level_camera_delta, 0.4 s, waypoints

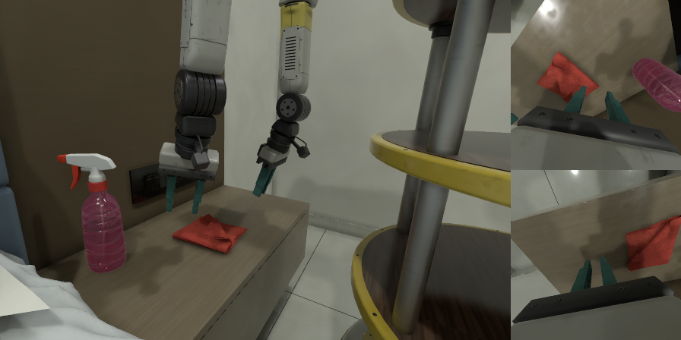R 23 257 726, -30 94 16, -47 0 -88, 21. L -156 233 536, -23 93 28, -96 -17 -20, 44. Camera 345, 1 26 97, 100 -4 0

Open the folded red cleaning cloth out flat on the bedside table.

R500500500 L523511525482527492490
